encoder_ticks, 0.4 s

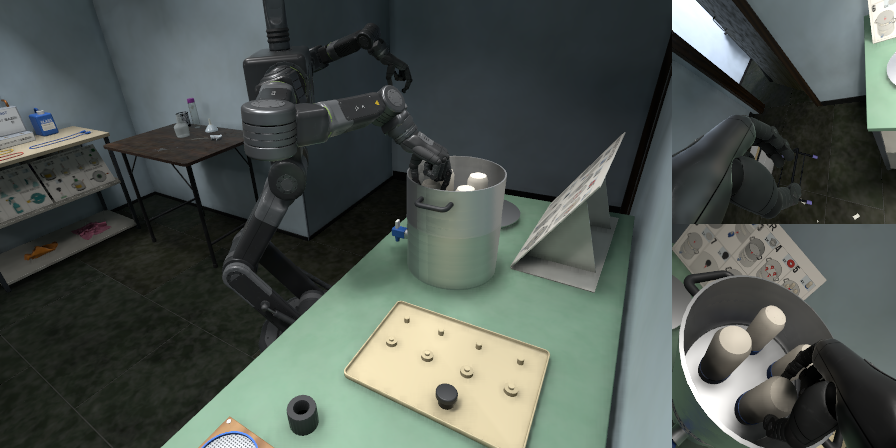R joints 104 92 -110 136 50 -71 71, 354 -373 242, 1 0 -100, 94 -33 1, 27, tips 16 18 124, 15 75 126, 7 45 63, -10 42 56, -22 42 51. L joints 66 83 -48 130 72 -79 46, 384 331 340, 0 0 -100, -100 0 0, 26, tips 15 -26 124, 24 -67 125, 6 -67 125, -10 -41 66, -21 -39 60. Torso joints 362. Base. Camera 143 -1261 641, -3 88 -48, 100 -2 -8
3234,3095,797,3600,2619,1239,2857,27,16,18,124,15,75,126,7,45,63,-10,42,56,-22,42,51,2798,2991,1498,3527,2872,1145,2576,26,15,-26,124,24,-67,125,6,-67,125,-10,-41,66,-21,-39,60,362,0,0,2048

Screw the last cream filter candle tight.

3252,2844,748,3533,2727,866,3527,13,16,30,122,16,61,122,7,45,63,-11,43,56,-21,41,51,2768,2991,1520,3529,2865,1149,2576,26,15,-26,124,24,-68,125,6,-67,125,-10,-41,66,-21,-39,59,366,0,0,2048
